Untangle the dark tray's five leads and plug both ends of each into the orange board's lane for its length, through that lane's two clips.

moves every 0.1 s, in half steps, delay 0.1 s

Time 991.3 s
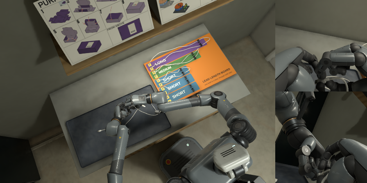C572 R467835336430567474429431513003t517531608i525557609m506544575r487540567e606827345 L468837334567566534561477424000t517465607i525445608m506455564r486458556e461782211

hold
Ri499495500
Ri499495500
Ri500495499
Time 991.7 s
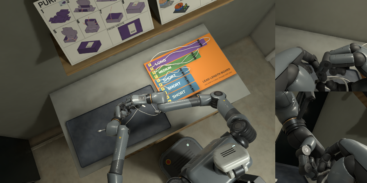C572 R467835336430567474429431513000t517531607i524552609m506544575r487540567e606827345 L468837334567566534561477424000t517465607i525445608m506455564r486458556e461782211

Rt501503500
Rt501511497i499492494m500500497r500500498
Rt502517493i499487490r500500497
Rt503518492i499485488m500500497
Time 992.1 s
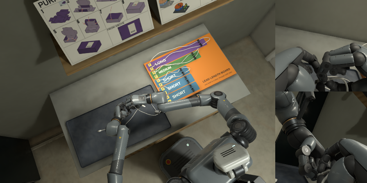C572 R467835336430567474429431513000t517532607i524550609m506544574r487540566e606827345 L468837334567566534561477424000t517465607i525445608m506455564r486458556e461782211

Rt503518492m500500497r500500497
Rm500500497r500500497
Ri499484487m500500497
Rt504518491m500500497r500500497
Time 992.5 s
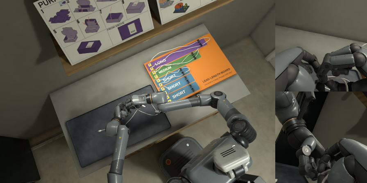C572 R467835336430567474429431513000t516533607i524550609m506544570r487540562e606827345 L468837334567566534561477424000t517465607i525445609m506455564r486458556e461782211

hold
Rm500500497r500500497
hold
Rm500500497r500501498 Lt503491496i499509495
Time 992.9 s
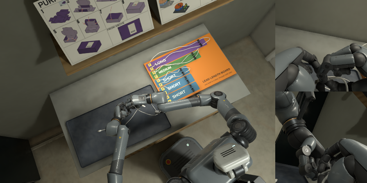C572 R467835336430567474429431513000t516533607i524550609m506544567r487541559e606827345 L468837334567566534561477424000t517465607i525445609m506455564r486458556e461782211

Lt502496499i500504498
Lt500501500i500499500
Rm500501498r500501499
Lt500502500i500499500
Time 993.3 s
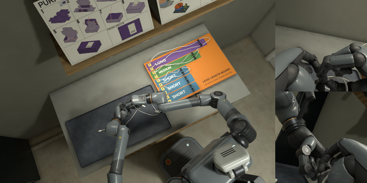C572 R467835336430567474429431513000t516534607i524550609m506544564r487541558e606827345 L468837334567566534561477424000t517466607i525444609m506455564r486458556e461782211

Lt500502500i500498500
Lt501505500i501495499m500500501r500500501
Lt501507501i501493499m500501505r500501505
Lt501505500m500502507
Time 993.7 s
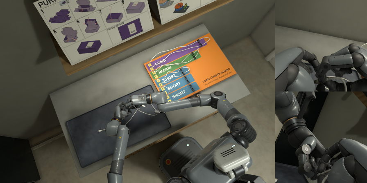C572 R467835336430567474429431513000t516534607i524550609m506545563r487542557e606827345 L468837334567566534561477424004t517468607i525441609m506455564r486458556e461782211

Lt500501500i500497500m500501508r500501505
Lm500500506r500501505
Lm500499504r500501505
hold
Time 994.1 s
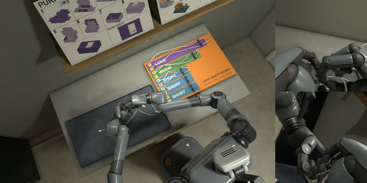C572 R467835336430567474429431513000t516534607i524550609m506545563r487542557e606827345 L468837334567566534561477424010t517472607i526436609m506457573r487459564e461782211

hold
R511502505 L485486492m500500501r500500501
R522506511 L471472485
R524506512 L469468482
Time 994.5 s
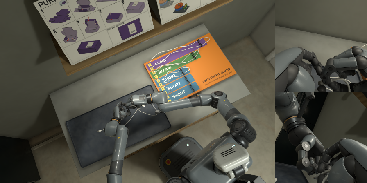C572 R469836337430567474429431513000t516534607i524550609m506545563r487542557e607827345 L465835333567566534561477424010t517472607i526436609m506456575r487460566e462782210

R520504509 L475472486
R511502505 L485484492
hold
hold
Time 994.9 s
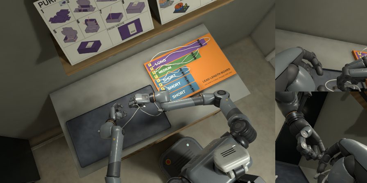C572 R472836338430567474429431513000t516534607i524550609m506545563r487542557e611826347 L461831331567566534561477424010t517472607i526436609m506456575r487460567e462779208

R522506513505498489500 L512510511502514499500
R543512527512496476500 L526522522504528499500
R561516537516494467500 L539530534504540499500
R572520544517492461500 L548536540504548499500
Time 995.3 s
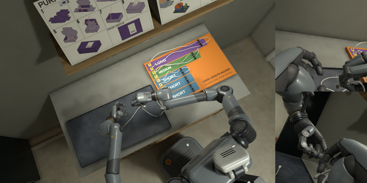C572 R478838342439576477421439508000t516534607i524550609m506545563r487542557e615820352 L465834334571565525550478416010t517472607i526436609m506456575r487460567e461783212

R577522549518492457500 L550538541506550499500
R579520549521492456500 L547534536508548500500
R579520548521492456500 L537526527506538499500
R579520548521492456500 L526518519504526499500
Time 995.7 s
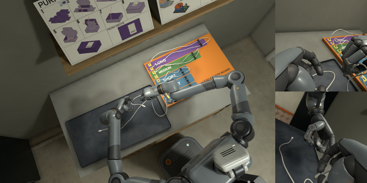C572 R496843353466593487406466496000t516534607i524550609m506545563r487542557e622791364 L476841341577564501516482403010t517472607i526436609m506456575r487460567e463795229

R574522544518492457500 L514508510502512500500
R569524539518492459500
R557524530513494470500
R544522523508496485500 L498500500500500500500
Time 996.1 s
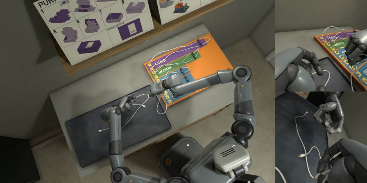C572 R513848362496600498401495489000t516534607i524550609m506545563r487542557e624774365 L478843343577564495508483402010t517472607i526436609m506456575r487460567e465798235

R538524521 L500500500
R538526521500500498500
R537528519
R535528517
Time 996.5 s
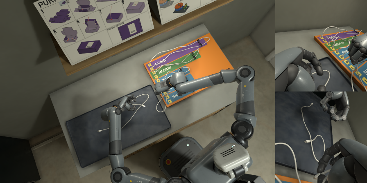C572 R522854367500600500401500488000t516534607i524550609m506545563r487542557e628774364 L478843343577564495508483402010t517472607i526436609m506456575r487460567e465798235

R531526516
R525522514
R517514508
R505504503
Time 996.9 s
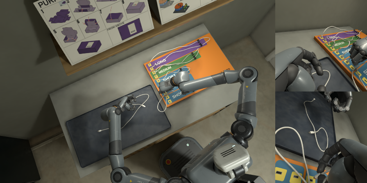C572 R528859370500600500401500488000t516534607i524550609m506545563r487542557e633775363 L478843343577564495508483402010t517472607i526436609m506456575r487460567e465798235

hold
hold
hold
hold
R500498500
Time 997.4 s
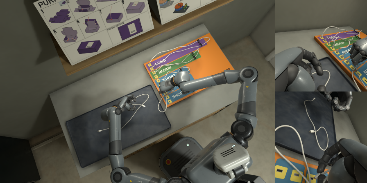C572 R528859370500600500401500488000t516534607i524550609m506545563r487542557e633775363 L478843343577564495508483402010t517472607i526436609m506456575r487460567e465798235

hold
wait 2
L512508482500486498500e491490459
L528516461501470494500
L541524440502456490500
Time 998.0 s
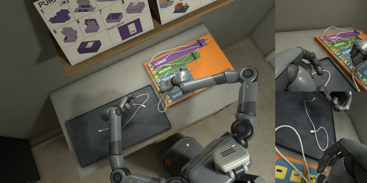C572 R528859370500600500401500488000t516534607i524550609m506545563r487542557e633775363 L478843343577564496509483402010t517472607i526436609m506456575r487460567e464797232

L549526431502450490500
L542520444502460492500
L531512466502474492500
L522510476501480494500
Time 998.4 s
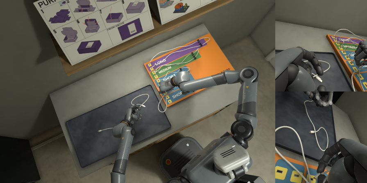C572 R528859370500600500401500488000t516534607i524550609m506545563r487542557e633775363 L487849330577559524541483411010t517472607i526436609m506456575r487460567e463791210

L520512476501480494500
L522508474501480494500
L529508472501480494500
L529508472501478494500
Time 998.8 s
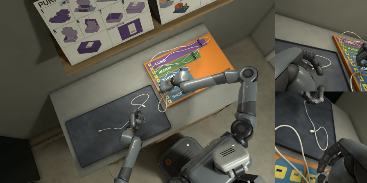C572 R528859371500600500401500488000t516534607i524550609m506545563r487542557e633775363 L491851325575556535552482417010t517472607i526436609m506456575r487460567e464790202

L515506481503484497500
hold
hold
hold
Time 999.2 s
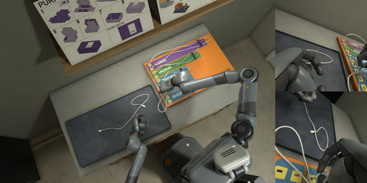C572 R528859370500600500401500488000t516534607i524550609m506545563r487542557e633775363 L496852321572553545562481424010t517472607i526436609m506456575r487460567e470800193

hold
hold
R500506498501492504500
R499512498500484508500
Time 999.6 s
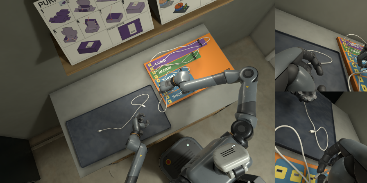C572 R528859370500600500401500488000t516534607i524550609m506545563r487542557e633775363 L496852321572553545562481424010t517472607i526436609m506456575r487460567e470800193

R500514498500482508500
R500512498502484509500
R500510498
R500510498
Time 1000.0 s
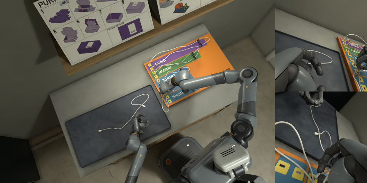C572 R528862370493600501403494476000t516534607i524550609m506545563r487542557e633777363 L496852321572553545562481424010t517472607i526436609m506456575r487460567e470800193

R500512498
R500514498
R500512500
R502512500
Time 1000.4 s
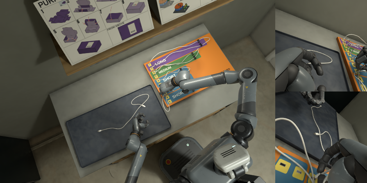C572 R528863370492600502403493475000t516534607i524550609m506545563r486542556e633778363 L496852321572553545562481424010t517472607i526436609m506456575r487460567e470800193

R502512499e496500501
R505512495e496496501
hold
R502512499
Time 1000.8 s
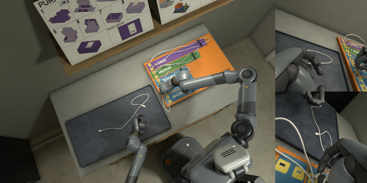C572 R528863370492600502403493475000t516534607i524550609m506545563r486542556e633777363 L496852321572553545562481424010t517472607i526436609m506456575r487460567e470800193

R502512500
hold
hold
hold
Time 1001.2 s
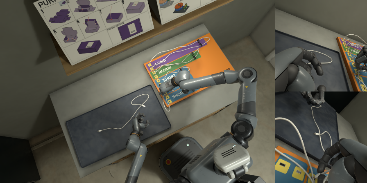C572 R528863370492600502403493475000t516534607i524550609m506545563r486542556e633777364 L496852321572553545562481424010t517472607i526436609m506456575r487460567e470800193

R505504497500498500500
R507496497
R504500499500498500500
R502504499
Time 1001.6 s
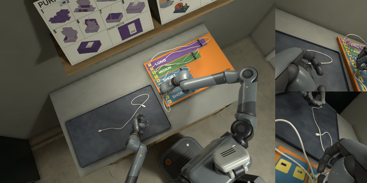C572 R528862370492600502404493474000t516534607i524550609m506545563r486542557e633777363 L496852321572553545562481424010t517472607i526436609m506456575r487460567e470800193

R502508499
R502510500
R500510502
hold
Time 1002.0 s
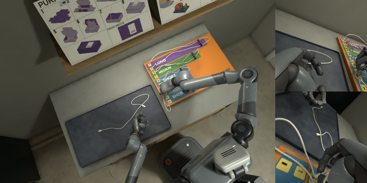C572 R528863370491600502404492474000t516534607i524550609m506545563r486542556e633777363 L496852321572553545562481424010t517472607i526436609m506456575r487460567e470800193

R502510499
R505510495
R505510497
R502510500
